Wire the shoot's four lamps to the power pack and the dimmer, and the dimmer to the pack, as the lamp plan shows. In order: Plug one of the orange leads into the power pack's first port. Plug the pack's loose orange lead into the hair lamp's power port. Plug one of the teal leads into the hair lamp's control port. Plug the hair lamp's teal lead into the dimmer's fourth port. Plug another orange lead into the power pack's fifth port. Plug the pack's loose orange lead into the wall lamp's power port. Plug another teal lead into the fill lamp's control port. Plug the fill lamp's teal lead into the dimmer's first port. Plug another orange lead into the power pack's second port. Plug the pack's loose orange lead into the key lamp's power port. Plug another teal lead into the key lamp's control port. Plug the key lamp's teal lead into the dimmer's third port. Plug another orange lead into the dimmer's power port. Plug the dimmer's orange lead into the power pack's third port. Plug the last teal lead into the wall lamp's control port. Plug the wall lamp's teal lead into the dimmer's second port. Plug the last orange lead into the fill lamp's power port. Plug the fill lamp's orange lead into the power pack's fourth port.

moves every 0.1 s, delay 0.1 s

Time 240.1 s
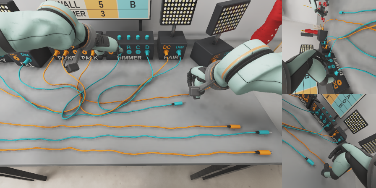C552 R539582316500600500492500600010t514523591i514556592m505537562e614542271 L473572348485582556403500475008t515475591i515446591m506463562e396530279 E500534

R493507498500498500500
R487517498500497500500
R483525498500496500500
R481530498500496500500
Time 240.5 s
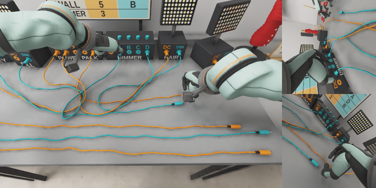C552 R536588316500600500489500599010t514523591i514556592m505537562e612545273 L473572348485582556403500475008t515475591i515446591m506463562e396530279 E500534

R487528499500497500500
R494523499
R498517498
R500511498
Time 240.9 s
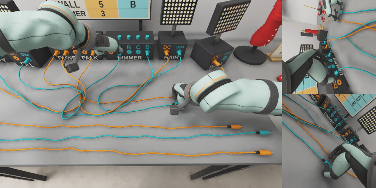C552 R531600315500600499485501599010t514523591i514556592m505537562e608554276 L473572348485582556403500475008t515475591i515446591m506463562e396529278 E500534

hold
hold
Rt500502500i500498500
Rt500504500i500495500
R500500499500499500500
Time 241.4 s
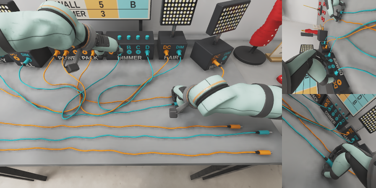C552 R531602316500600500485500599009t514524591i514555591m505537562e608557276 L473572348485582556403500475008t515475591i515446591m506463562e396530279 E500534

Ri500496501
Rt500502500i500496501
Ri500496501
Rt500501499i500497499
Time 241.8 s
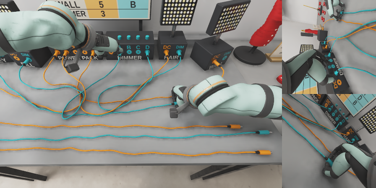C552 R531602316500600500484500599003t514527591i515550591m505537562e608557276 L473572348485582556403500475008t515475591i515446591m506463562e397530279 E500534

Rt501510494i502490494m500500498
R500500498t503517489i504484489m500500497
Rt503519488i504483488
Rt503520489i504482489m500500497
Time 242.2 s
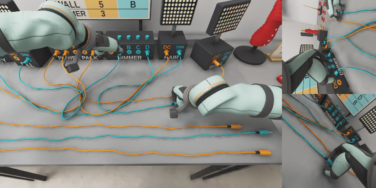C552 R531602316500600500484500599001t514529589i516548590m505537560e608557276 L473572348485582556403500475008t515475591i515446591m506463562e396530279 E500534

hold
Ri504482488m500500497
hold
hold
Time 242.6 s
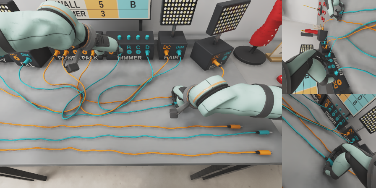C552 R531602316500600500484500599000t514530589i516548591m505537557e608557276 L473572348485582556403500475008t515475591i515446591m506463562e396530279 E500534

R500493499m500500498
R499486499
R499474500500499500500
R497464502500496499500m500501498
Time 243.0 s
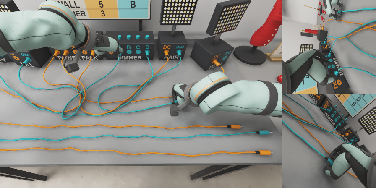C552 R531598315500600500484500599000t514530589i516548591m505537554e608555276 L473572348485582556403500475008t515475591i515446591m506463562e396529278 E500534

R491463507498486497500
R484468513496475496500
R481480517495468495500
R480491518496466495500
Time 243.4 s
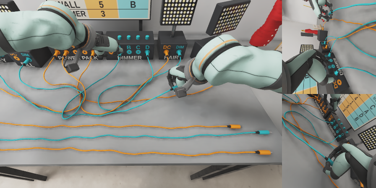C552 R526584320505600496458506591000t514530589i516548591m505538553e606547279 L473572348485582556403500475008t515475591i515446591m506463562e396530279 E500534

R480495518496466495500
R480496518496465494500
R479496518496465494500
R479496518496466495500
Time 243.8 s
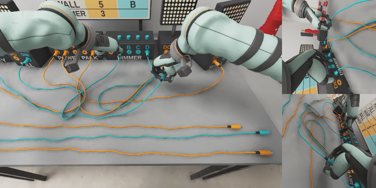C552 R517582328517598494419517556000t514530589i516548591m505538553e596549285 L473572348485582556403500475008t515475591i515446591m506463562e396529278 E500534

R480496517496467495500
R482496515497469495500
R486497511498475496500
R490497507499483497500
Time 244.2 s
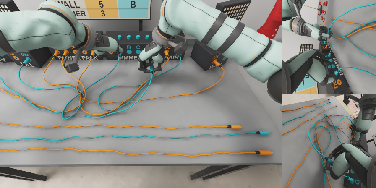C552 R509581336526597498404526510000t514530589i516548591m505538553e578549292 L473572348485582556403500475008t515475591i515446591m506463562e397529278 E500534

R496497503499492499500
R500498500500498500500
hold
R501499499501500500500
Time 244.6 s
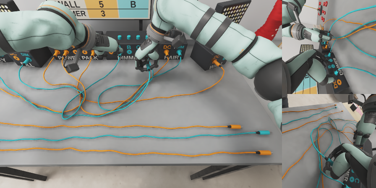C552 R507581338527596500404527499000t514530589i516548591m505538553e571548294 L473572348485582556403500475008t515475591i515446591m506463562e397529278 E500534

hold
B501500500
B508505500
B520513501
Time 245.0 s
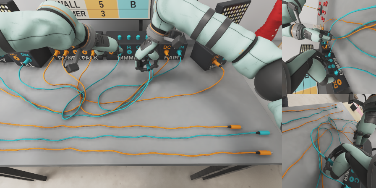C552 R507581338527596501404527499000t514530589i516548591m505538553e571548294 L473572348485582556403500475008t515475591i515446591m506463562e397530279 E500534

B533520501
B541525501
B542526501
Rt505519489i504482486 B537523501
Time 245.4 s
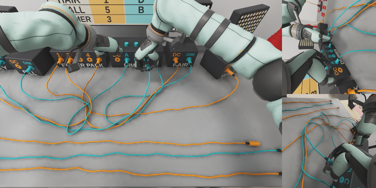C552 R507581338527596500404527499000t514530589i516548591m505538553e572548292 L473573349485582555403500475008t515475591i515446591m506463562e398530276 E500534

R502494494 B528517501
B515509501
hold
hold
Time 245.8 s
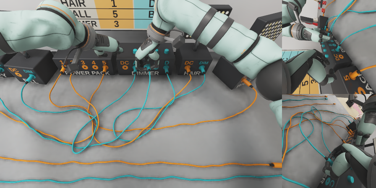C552 R508581337528596500404528499000t515530589i516547591m505538553e573547292 L474572347486582555403500475008t515475591i515446591m506463562e397529277 E500534

hold
hold
hold
hold
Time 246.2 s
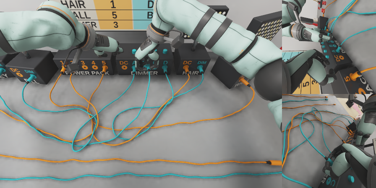C552 R507581338527596500404527499000t515530589i516547591m505538553e571548294 L473572348485582556403500475008t515475591i515446591m506463562e397529278 E500534

hold
R503501498 L507491503
R505505499501501500500 L514486511
R507508501 L523484521
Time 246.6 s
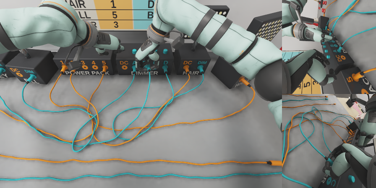C552 R508582338528596501404528499000t515530589i516547591m505538553e572549294 L475570350485582556403500475008t515475591i515446591m506463562e398529279 E500534

R509510501500502500500 L530485528
R509511501500502500500 L535492531
R508510501501502500500 L535500531501499500500
R508509500 L529507526
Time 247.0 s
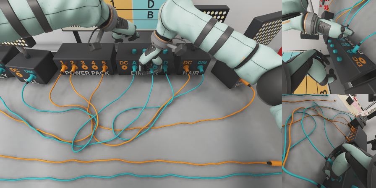C552 R511587339528596500404528502000t515530589i516547591m505538553e574551293 L488566363485582555403499475008t515475591i515446591m506463562e412529287 E500534

R507508500501501500500 L522512519
R505506501501501500500 L516516513
R504504501501501500500 L511519510
R502502502 L506519506
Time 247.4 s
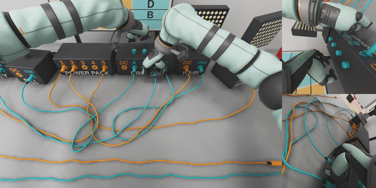C552 R514591339528596501404528504000t515530589i516547591m505538553e577554292 L497573371485582555403499474008t515475591i515446591m506463562e426534293 E500534

R501501503500501500500 L503516501
R501500503 L501512499
R500499503 L500509499
L499505498
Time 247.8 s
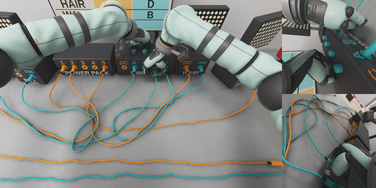C552 R515592341528596501404528505000t515530589i516547591m505538553e577555292 L499579373485582556403500474008t514475590i515446591m506463562e429538294 E500534

R500499500
Li500500501
Lt501501501
hold
Li500500502
R500498500
R500498501 Lt502501502
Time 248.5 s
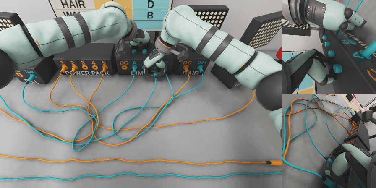C552 R515592342528596501404528505000t515530589i516547591m505538553e576555293 L499580373485582556404500474008t514475590i515446591m506463562e429539294 E500534

hold
Lt502501502
hold
Rt504518490
R500499501
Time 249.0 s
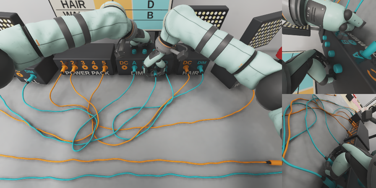C552 R514592342528596501404528505000t515530589i516547591m505538553e576555293 L499580373485582556404500474008t514475590i515446591m506463562e429539295 E500534

R499499502 Lt503502502
R499499503
R499499504500499500500
R500498504 Lt503503501i500499502
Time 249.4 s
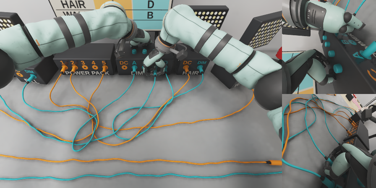C552 R514592343528596501404528505000t516529589i516547590m505538553e575555293 L499579373485582556404500474008t514475590i515446591m506463562e429539295 E500534

R500498504
R500499503
hold
R502499501500500500500
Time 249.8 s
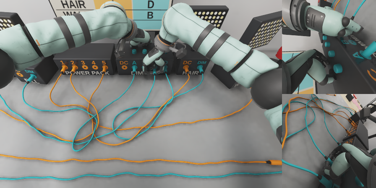C552 R514592345527596501404527504000t517530589i516547590m505538553e573555294 L499579373485582556404500474008t514475590i515446592m506463562e429539295 E500534

hold
hold
hold
R501499502
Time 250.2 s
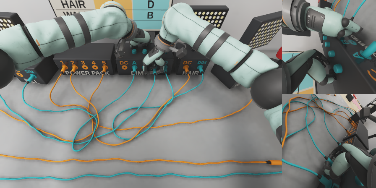C552 R514592345527596501404527504000t516530589i516547590m505538553e573555294 L499579373485582556403500474009t514476590i515446592m506463562e429539295 E500534

R502499504
R503500505
R503500506
R502499506 Li500498501
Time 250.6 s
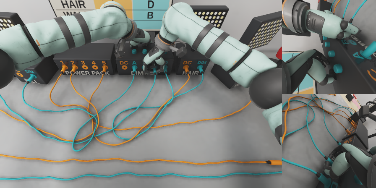C552 R514592347527596501404527504000t516530589i516547590m505538553e572555294 L499579373485582556403500474009t514476590i515446592m506463562e429539295 E500534

R502499507 Lt503502502
R503500508t501518490i504481485
R503499509 Li500499501
R502499507
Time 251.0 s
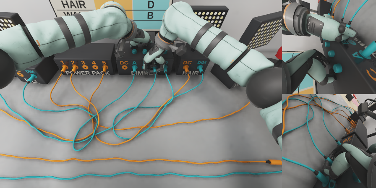C552 R514592349527596501404527503000t518530589i516547590m505538553e571555295 L499580373485582556404500474009t515475590i514445592m506463562e429539295 E500534

Rt500519487i504482487
hold
hold
R501499501t500510495i502490495 L501500499t503505501i500498500
R500498498500500500500t500500501i500499500 L501495498500500500500t503506501i500497500e501494500
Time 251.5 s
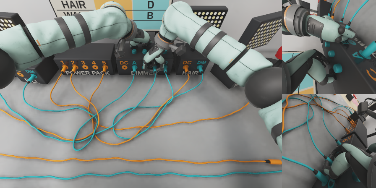C552 R514592349527596502404527503000t518530589i516548590m505538553e570555295 L499580374485582556404500474009t515475590i514445592m506463562e429539295 E500534

R500498498t500499500i500501500 L501494498501500500500t502506501
Rt500499500i500501500 L500495497t500502501i500500499
Rt500499499i501501499 Lt498498499
Rt500498500i500502499 Li500501500
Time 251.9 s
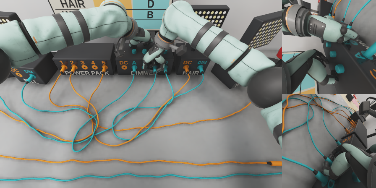C552 R514592348527596502404527503004t518527590i515549591m505538553e571554293 L499578372485581556404500474015t517481592i514442592m506463562e428537294 E500534

Rt500497500i500503499 Lt498498499
Rt500498500
R500499498t500500499i500501500
Rt500501500 L499498498
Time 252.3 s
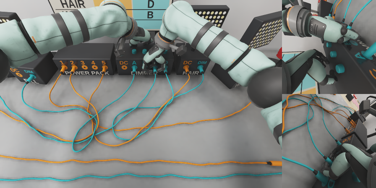C552 R514592348527596502404527503008t518524590i516552590m505538553e571554294 L499578372485581556404500474013t514478591i514443592m506463562e428536294 E500534

R499495498t500501500 L498491495500499500500
R498492497 L495483490499498499500
R498490495 L483484480498495498500
R498488494t498500500i499501501m500499504 L469489472497492497500
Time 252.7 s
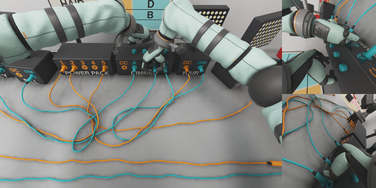C552 R514590347527596502404527503007t518525590i516552590m505538553e571553293 L497573369484582555404501471012t514478591i514443592m506463562e426534293 E500534

R498487491i499502501m500499506 L459495467496490495500
R499486488t497499501m500499506 L454501464495488495500
R501486484m500500505 L452504463495487495500
R502485481m500500504 L452504463494486495500t500499500i500501500
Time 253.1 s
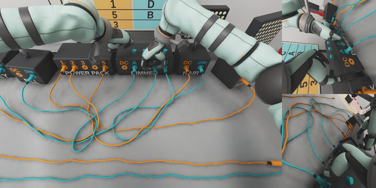C552 R513584343527596502404527503007t516525590i515554591m505536559e573551293 L479572354482586548410506456012t514478591i514443592m506463562e407530285 E500534

R500481484502501501500 L453503464494486495500t500498499i500503499
R498478491504501502500 L453504464494487494500t500499500i500501500
R494478502506501502500 L452504463494487494500e464495460
R491480512508502502500 L451504463494486495500i500499500e470493458
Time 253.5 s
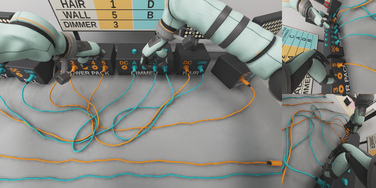C552 R512576339526596507403525505008t515525591i515554591m505536562e578548293 L458574339482591538422510438010t514477590i514445591m506463562e388528270 E500534

R489484518508502503500 L452503464494486495500
R489487520509502503500 L452503464494487495500
R489490521510502503500 L452503463494487495500
R488491521511502503500 L453503463495487495500
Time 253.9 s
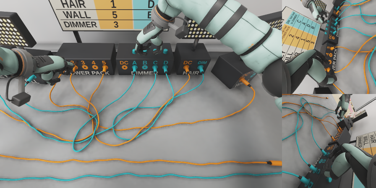C552 R507570347523596518403521512008t515525591i515554591m505536562e574545294 L436576323483595528437511423011t514477591i515444591m506463562e375525248 E500534

R488492522511502503500 L453503464495487495500
R488494522511502503500 L452503463494486494500
R488497522511502503500 L452503463494486494500
R488498522512502504500 L452503464494487495500e505497446
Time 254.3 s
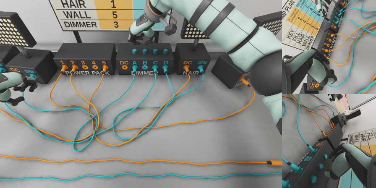C552 R502568358519593532403514517008t515525591i515554591m505536562e567545295 L416578306487598518455510411011t514477591i515444591m506463562e370522222 E500534

R488500522512503504500 L452503464495487495500e509499450
R489503522511503503500 L453502463495487495500e512499453
R490504520510502503500 L452502463494487495500e514499458
R491505517509501503500 L453503464495487495500e514501466
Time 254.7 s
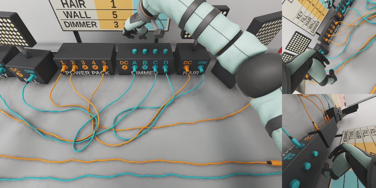C552 R496568369517588545403507523008t515525591i515554591m505536562e561547296 L395580291493599509474506404011t514477591i515444591m506463562e374521197 E500534

R493504512507501502500 L463504472496489496500e510502476
R497503507505501501500 L474504479497492497500
R498503505504501501500 L479505482497494498500e506493494
R498502505503500501500 L480507484497495498500e510469506
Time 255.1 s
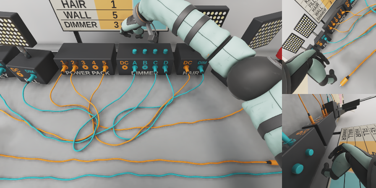C552 R493571375515584552403502525008t515525591i515554591m505536562e558549296 L380583279498600503488503401011t514477591i515444591m506463562e380522184 E500534

R498502505503500501500 L486513489498496499500e507470513
R498502504503501501500 L492517494499497500500e499489512
R499501502 L497511496
hold
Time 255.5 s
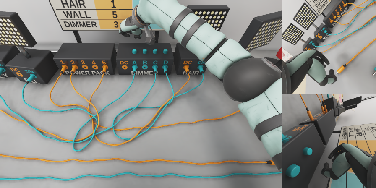C552 R492572377515582555403500526008t515525591i515554591m505536562e556550295 L374589275500600500494500400011t514477591i515444591m506463562e382513186 E500534

hold
L501498499
hold
hold
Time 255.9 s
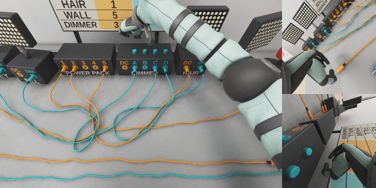C552 R492572377515582556403500526008t515525591i515554591m505536562e555550296 L374590275500600500494500400011t514477591i515444591m506463562e382513187 E500534

hold
hold
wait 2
R502499498 L501497500
R502499497
